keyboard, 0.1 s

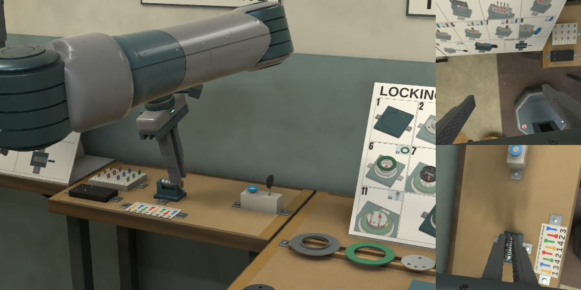R -96 536 1455, 17 97 15, -42 21 -88, 13. L -524 284 1528, 0 100 0, 94 0 -35, 128. Camera 590, -1 31 95, 100 2 0

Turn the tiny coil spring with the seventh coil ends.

R> x13
